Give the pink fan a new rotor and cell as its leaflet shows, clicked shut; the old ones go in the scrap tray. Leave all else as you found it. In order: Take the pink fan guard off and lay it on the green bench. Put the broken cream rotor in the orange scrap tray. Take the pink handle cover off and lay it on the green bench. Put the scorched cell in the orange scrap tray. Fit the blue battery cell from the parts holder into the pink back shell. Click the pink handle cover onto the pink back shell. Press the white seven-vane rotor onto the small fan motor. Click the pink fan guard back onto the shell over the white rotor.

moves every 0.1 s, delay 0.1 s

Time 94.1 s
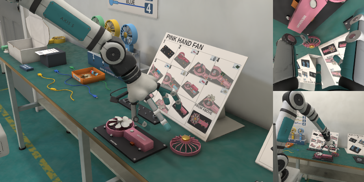C524 R519611460554584504574450545101t500441647i613463629m534547647r465547647l391465633e396506451

R522509490498500519500
R521511490498500519500
R521512490499500519500
R521512490499500519500
R519512490499500518500
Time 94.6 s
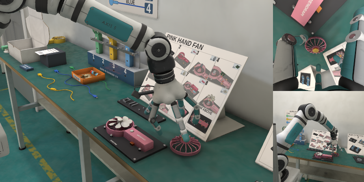C524 R530617455521598501587481546101t500441647i613463629m534547647r465547647l392465633e419518451

R516512492500501515500
R511509494500501510500
R505506497500500506500
R501503499
hold
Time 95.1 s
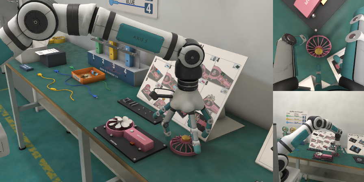C524 R536623452500600500589500545101t500441647i613463629m534547647r465547647l392465633e436535450

R499499500
hold
hold
hold
R499499501
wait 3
R500502500
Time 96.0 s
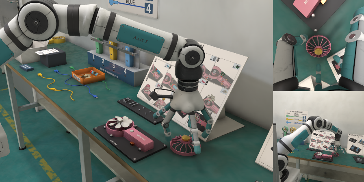C524 R536623452500600500589500545101t500441647i613463629m534547647r465547647l392465633e437535450

R501506499
R501513499500500501500
R500517499
R500518500
R499514500
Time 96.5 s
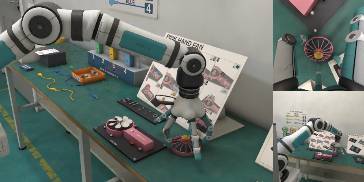C524 R537629452499600500589501545101t500441647i613463629m534547647r465547647l392465633e439538450

R499509500
R499505500
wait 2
Rt500502500m499499500r501499500l496498496
Rt500505500m497496500r503496500
Rt500508500m495493500r505493500
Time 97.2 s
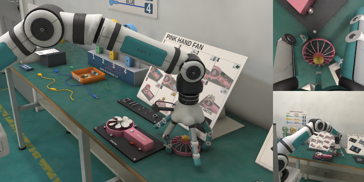C524 R537633452500600500589500545101t500441647i613463629m534547647r465547647l391465633e440540450

Rt500510500m493491500r507491500
Rt500504499i499500500m498497500r502498500
Rt500516496i497501502m492489497r508489497l499500499
Rt500529491i495502505m485479494r515479494l502501502
Rt500535488i494502505m481475491r519474491l505502504
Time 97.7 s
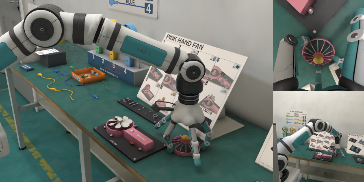C524 R537633452500600500589500545091t500447647i611464630m531543647r468544647l390464632e440540450

R499498500i494502505l506502505
R498495500500500499500t500535487i492502506m480473490r520472490l506502504
R497490501500500498500i496501503l506502504
R491483503500499495500i499500501
R485477506500498491500l506502504
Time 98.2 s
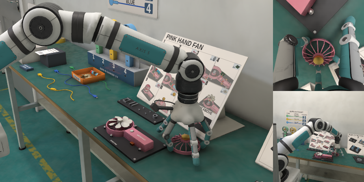C524 R536632452501600500589499545089t500449646i599468640m531543646r469543646l399467639e438538450

R479473509500498486500i501500499l506502504
R475473511500497483500
R472473512500497482500
R471474512500497482500i497501502
R470479513501497482500
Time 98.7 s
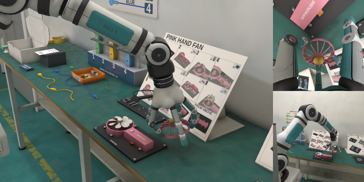C524 R526619456526596501584477549088t500449646i599468640m531543646r469543646l406469643e417517452

R469484513501497484500
R468491514501497491500
R467496515501497499500
R467498515500497508500
R467498515499497515500
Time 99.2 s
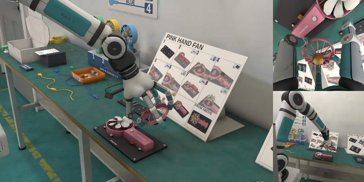C524 R510612464546589504574459553088t500449646i596469642m531543646r469543646l406469643e394505452

R468500516498497518500
R468504516498497519500
R469509515498497519500
R472512514498497519500
R477516511498498516500
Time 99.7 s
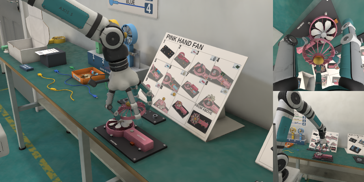C524 R492614472518598503580484558088t500449646i596469642m531543646r469543646l406469643e392505454

R482518508498498512500
R489516505499499507500
R495511502
R498505499500500501500
R499501499
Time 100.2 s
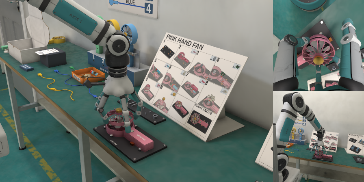C524 R484622477500600500580500560088t500449646i596469642m531543646r469543646l406469643e398507457

hold
hold
R500501499
R500504499
R499507499
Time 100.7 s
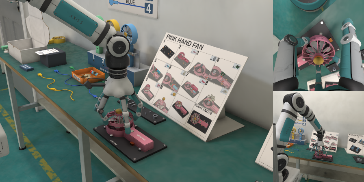C524 R484623476500600500580501561088t500449646i596469642m531543646r469543646l406469643e399508457

R499509499
R499510499
R499509499
R499508499
R499511499t500534488m479474490
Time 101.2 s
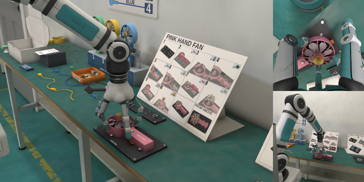C524 R484626476500600500580500561088t500449646i596469642m530543646r469544646l406469643e401508457

R499512499m481473491r520472491
R499512499
R498512499
hold
hold
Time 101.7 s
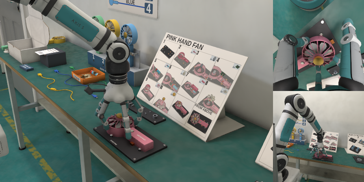C524 R484627476501600500580500560088t500449646i596469642m530542646r469544646l406469643e401508457

R498509499
R498505499
R498502499
R498500499t500527492m485479494r515479494
R498499499t500509498m495493499r505492499
Rt500499500m500499500r500499500
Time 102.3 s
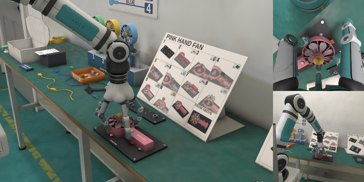C524 R484627476500600500580500560089t500449646i596469642m530543646r469544646l406469643e401508457

Rm501500500r500500501
Rt500499500r501500500
Rm501500500r501500500
Rt500497500m501501500r499501500
Rt500497500m502502500r498502500
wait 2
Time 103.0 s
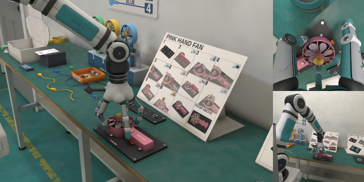C524 R484627476500600500580500560098t500445646i596469642m533546646r466548647l406469643e401508457

Rt500498500i503499498m501501500l497499498
R500496500t500494501i509497494m503504500r497503500l490497493
R500491500t500491501m505506500r495506500l486495490
R499483499500500499500t500490501i508497494m506508500r495507500l486496490
R499478499500500498500t500493500i506498495l490497492
R499474499501500494500i505498495m502503500
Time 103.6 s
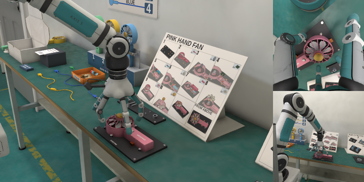C524 R484622476500600500580500560116t500435647i605466636m539553647r461554647l391465633e399508457

R499473499502500490500i504499496l497499497
R498474499503500486500
R497475499504500483500i504499497l497499497
R497476499505500481500
R497476499505500481500
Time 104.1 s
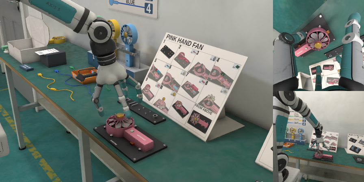C524 R484608476524597505577478560120t500432647i607465635m540555646r460555647l389464631e383503453

R498476499504500481500i504499497
R498477499504500481500i504499496
R498478499504500482500
R498480499503500484500
R499486499502500488500
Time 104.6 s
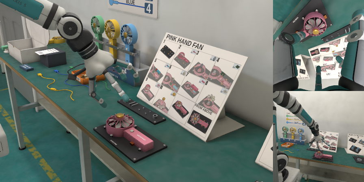C524 R484596476555583512564449557120t500432647i612464630m540555646r460555647l389464631e361501448

R499492499502500493500
R500496500501500497500
hold
hold
hold
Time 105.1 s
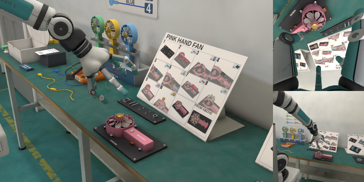C524 R484593477562577514559442556120t500432647i612464629m540555646r460555647l389464631e355502446

hold
hold
R501500499
R501500498
hold
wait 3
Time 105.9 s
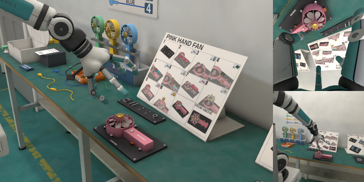C524 R484593476562577514559442556120t500432647i612464629m540555646r460555647l389464631e355502447

hold
hold
hold
hold
hold
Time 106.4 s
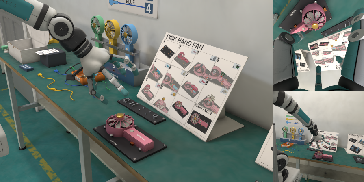C524 R484593476562577514559442556120t500432647i612464629m540555646r460555647l389464631e355502447

done
